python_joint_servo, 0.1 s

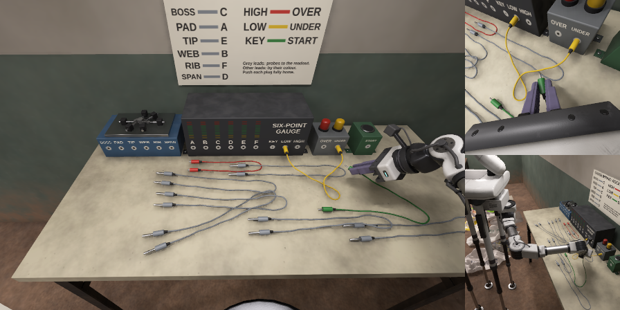R joints 73 85 -86 84 -61 69 -58, 804 -175 877, 30 58 -76, 89 -46 1, 12. Torso joints 575. Base. Head 20 44. Camera 248 28 1371, 68 24 -69, 34 -94 0
arm.servo_j([1.281, 1.491, -1.507, 1.466, -1.073, 1.201, -1.013])
arm.gripper.move(0.012)
torso.move(0.575)
base.move(0.000, 0.000, 0.000)
head.move(0.342, 0.761)

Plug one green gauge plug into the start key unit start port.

arm.servo_j([1.269, 1.506, -1.521, 1.426, -1.113, 1.111, -0.894])
arm.gripper.move(0.000)
